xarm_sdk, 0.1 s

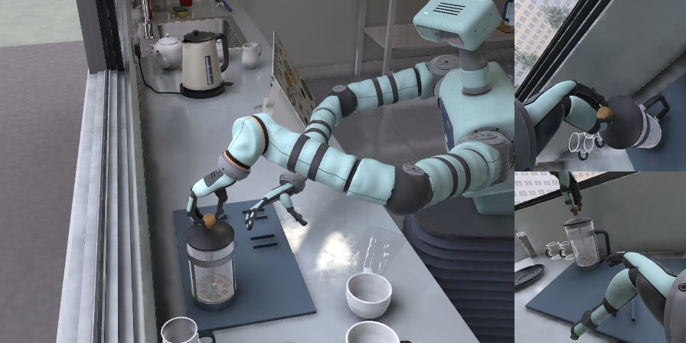R 551 267 85, -18 81 -56, 96 27 8, 81, tips 13 -25 95, 18 103 95, 3 104 97. L 675 428 221, 0 0 -100, -93 -37 0, 18, tips 13 -24 104, 21 -53 105, 5 -55 105. Base. Camera 460 1330 889, 11 -85 -52, -99 -11 -2
right.set_servo_cartesian([551.2, 267.4, 84.6, 172.0, -55.8, 112.5])
right.set_gripper_position(850)
right.move_thumb(12.7, -24.7, 95.3)
right.move_index(17.8, 103.3, 95.2)
right.move_middle(3.2, 104.1, 96.5)
left.set_servo_cartesian([674.9, 428.1, 221.0, -179.9, -0.1, -68.0])
left.set_gripper_position(192)
left.move_thumb(12.8, -23.5, 104.1)
left.move_index(20.6, -53.3, 104.8)
left.move_middle(4.8, -55.3, 105.1)
base.move(0.0, 0.0, 0.0)

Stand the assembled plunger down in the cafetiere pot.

right.set_servo_cartesian([551.4, 267.6, 84.3, 172.0, -55.8, 112.4])
right.move_thumb(12.7, -24.5, 95.4)
right.move_index(17.9, 103.7, 94.9)
right.move_middle(3.1, 104.1, 96.6)
left.set_servo_cartesian([675.1, 428.4, 219.8, -180.0, -0.1, -68.0])
left.set_gripper_position(217)
left.move_thumb(12.8, -22.0, 104.2)
left.move_index(20.5, -54.5, 104.9)
left.move_middle(4.9, -56.7, 105.0)
